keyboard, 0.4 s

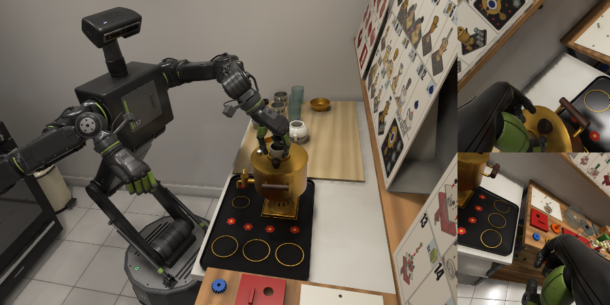R -301 570 689, 0 100 0, 83 0 -55, 8, tips 17 31 106, 18 64 108, 7 43 74, -10 41 66, -22 39 60. L 68 550 786, 0 100 0, -91 0 41, 25, tips 14 -19 124, 15 -75 125, 7 -44 74, -10 -40 66, -22 -39 60. Base. Camera 827, -7 56 82, 99 12 0

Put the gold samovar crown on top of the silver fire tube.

L> r1 z48 thumb -1 33 -3 index 1 -35 -7 middle -3 -28 32 ring -2 -13 28 little 0 -3 16
